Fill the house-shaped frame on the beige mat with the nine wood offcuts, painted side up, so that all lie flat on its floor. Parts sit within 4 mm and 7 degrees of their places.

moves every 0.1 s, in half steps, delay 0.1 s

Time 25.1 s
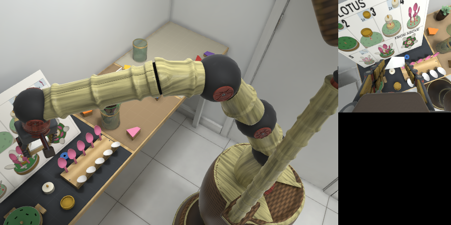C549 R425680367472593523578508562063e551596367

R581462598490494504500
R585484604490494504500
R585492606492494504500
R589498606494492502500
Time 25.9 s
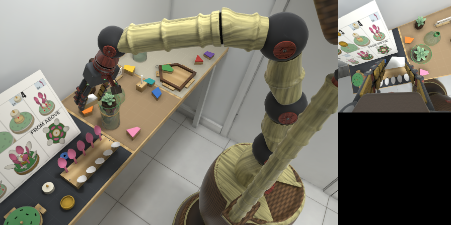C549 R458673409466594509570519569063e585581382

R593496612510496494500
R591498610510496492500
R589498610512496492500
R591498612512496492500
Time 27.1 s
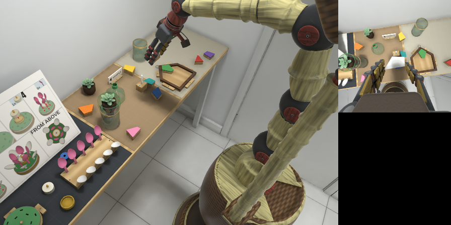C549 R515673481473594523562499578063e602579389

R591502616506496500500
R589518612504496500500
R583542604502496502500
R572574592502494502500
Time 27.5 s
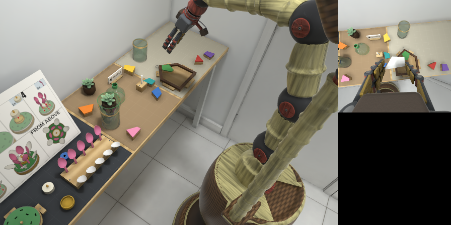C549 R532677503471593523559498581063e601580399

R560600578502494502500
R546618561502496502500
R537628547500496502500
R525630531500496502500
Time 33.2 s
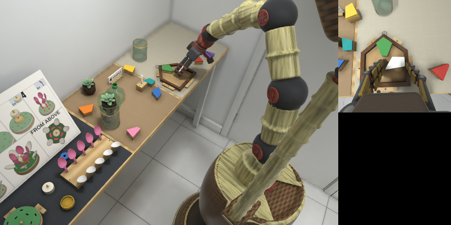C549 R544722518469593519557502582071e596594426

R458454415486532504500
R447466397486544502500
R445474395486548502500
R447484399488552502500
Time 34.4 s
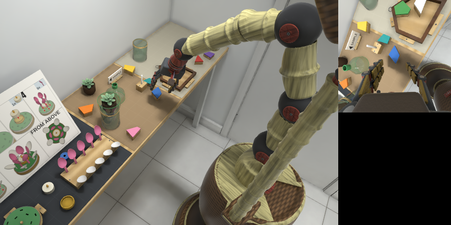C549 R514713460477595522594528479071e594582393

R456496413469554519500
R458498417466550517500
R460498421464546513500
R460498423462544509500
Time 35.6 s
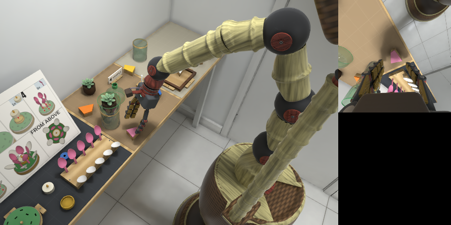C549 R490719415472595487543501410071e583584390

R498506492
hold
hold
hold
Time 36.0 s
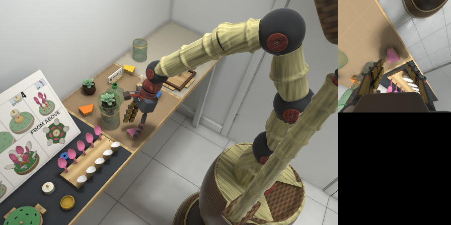C549 R490720414471595486542500409071e582585390

hold
R504496502
hold
hold
hold
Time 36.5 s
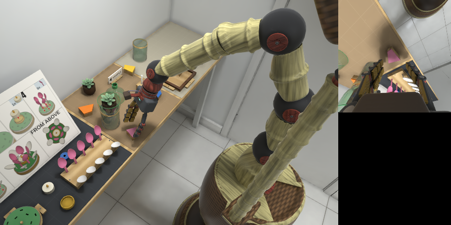C549 R490720414471595486542499409071e582585390

R502510500500502500487
R502524500
R502532500
R502528502500502502500
R504524502
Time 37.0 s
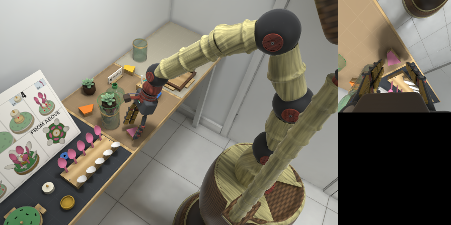C549 R490725414472595486541499409066e579586392

R504518500
R504510498
hold
hold
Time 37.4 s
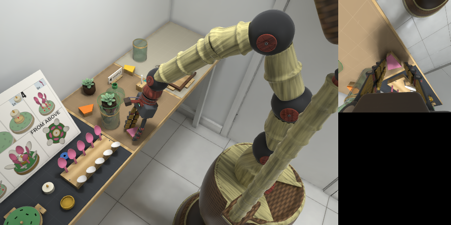C549 R490729414471595486540499409058e577587392

R502496500
hold
R502496500500500500481
R502496500
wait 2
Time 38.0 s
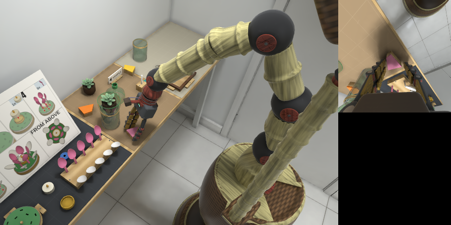C549 R490729414471595487540499409058e577587392

hold
hold
hold
hold
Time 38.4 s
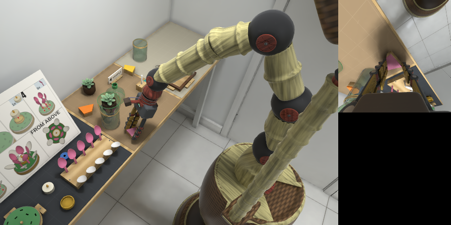C549 R490729414471595487540499409045e577587392

hold
R504496500500500500492
hold
hold
R502498500
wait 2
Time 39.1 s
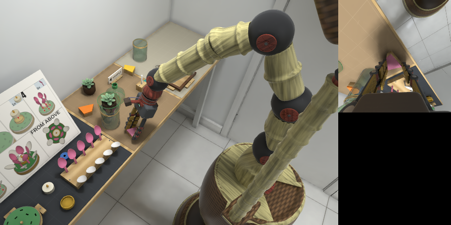C549 R490729414471595486540499409045e577587392

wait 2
R506476510
R511454524502500500500
R525444555504502500500
R538454583508502500500
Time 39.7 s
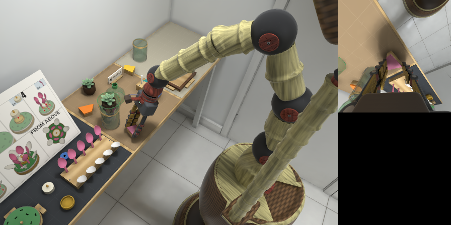C549 R491723417471595487540500408045e582585392

R543464601514504498500
R543470607520506497500
R545478607528508495500
R545480609532508495500
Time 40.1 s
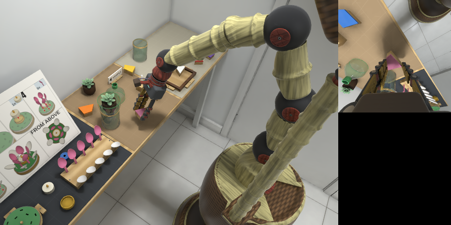C549 R500716440471596500537511408045e588583393

R545482609532508495500
R545484611530506495500
R545488611522506495500
R547490611516506494500
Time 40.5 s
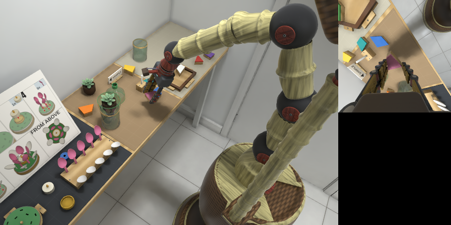C549 R509714462475595519534527410045e590583395

R545490611508506496500
R545492609
R545494607492502500500
R547496607482500502500
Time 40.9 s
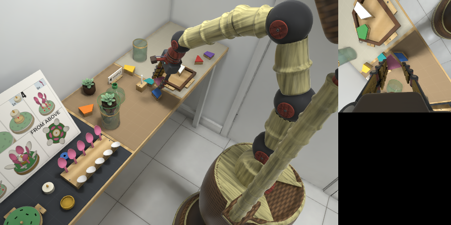C549 R516713481477595521532528410045e590585405

R545498607474500503500
R545500607470498507500
R543502605470498507500
R543504605472500507500
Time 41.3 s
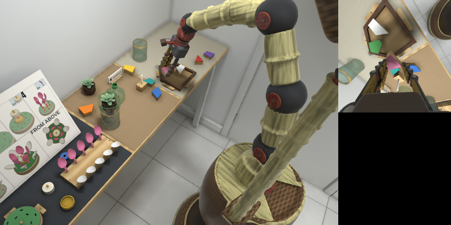C549 R526713506473596499532508406045e588593425

R541508599480500505500
R540512589488500506500
R528520565
R517524540
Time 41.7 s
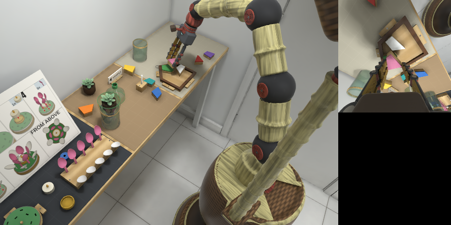C549 R534716524470595488532498405045e589604443

R508516516
R502504504
hold
hold
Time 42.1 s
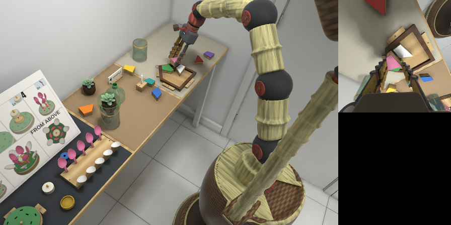C549 R535719527470595489532499405045e589606445

hold
hold
hold
R498494494
hold
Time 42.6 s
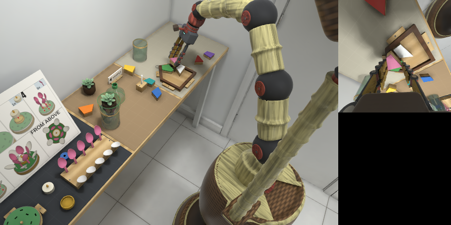C549 R535719527470595489532499405045e589606445

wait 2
R500498498
hold
R500498498498502500500
R500502498
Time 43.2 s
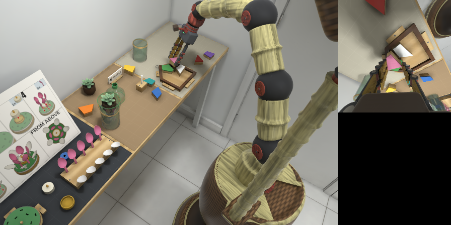C549 R534719526470595489532499405045e589606445

R500510498
R500518498
R500518496
R500512492
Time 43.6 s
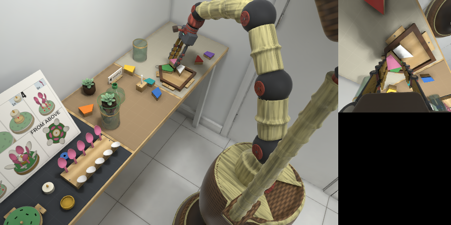C549 R534722526470595488531498405045e588607446

R500508490
R500508492
R500512496
R500514500
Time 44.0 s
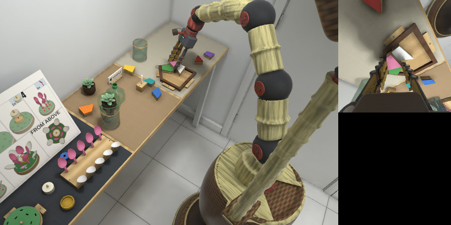C549 R534725525470595489531499405045e588608446

R500510500
R500502500
hold
hold
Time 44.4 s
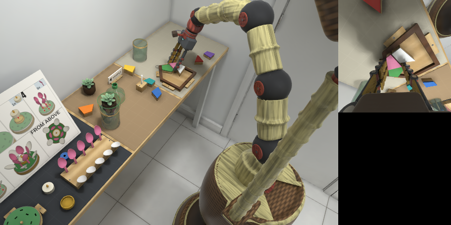C549 R534727526470595489531498405045e588608447

R500498498500500500510
R500498498500500500507
hold
hold
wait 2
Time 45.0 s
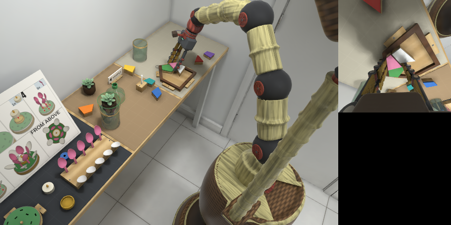C549 R534727526470595488531498405054e588609447

hold
hold
R500476496
R506456500502502500500
R528446517508510496500
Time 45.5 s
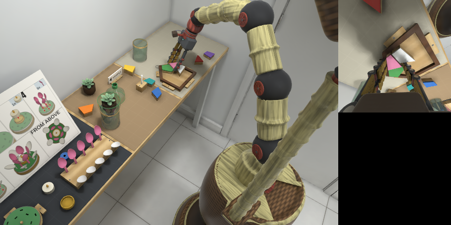C549 R534724526470595489531499405052e588607446

R553456533514518490500
R559472540522522487500
R553482537528522487500
R543490531532522487500
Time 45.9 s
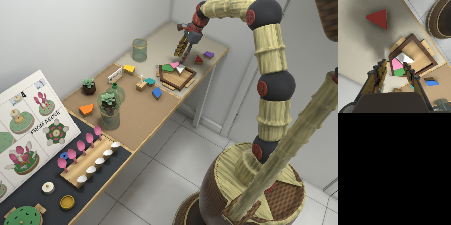C549 R545718533476597506518510402052e592601440

R541490529532522489500
R543490529530524491500
R551490535528526493500
R563492546518530496500
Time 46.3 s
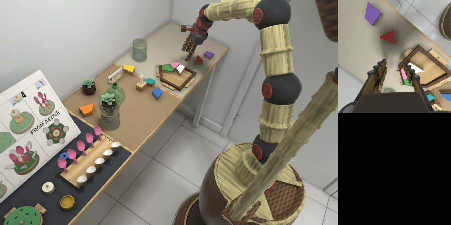C549 R554716540485594529503530405052e594597434

R573496550506534502500
R575496552492534508500
R569498546480530511500
R561498542472524513500
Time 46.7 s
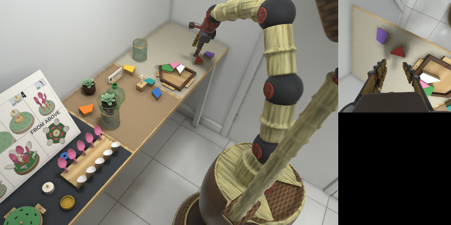C549 R568716551487595528480525405052e599600440

R557500538468522515500
R561504540470520513500
R565510542474520511500
R555518535484516506500
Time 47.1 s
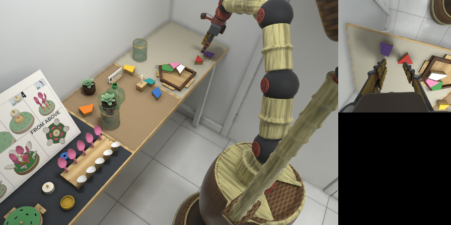C549 R579717558482598511467505406052e605610454

R537524523494510502500
R516516508500506500500
R504504500502502500500
hold
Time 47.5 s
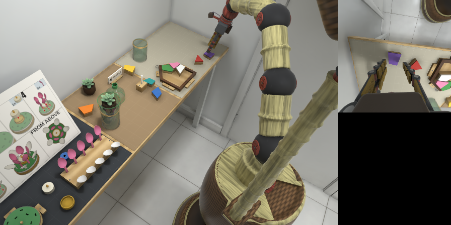C549 R585722563481598507460499408052e607615459

hold
hold
R500510498502500500504
R500524498
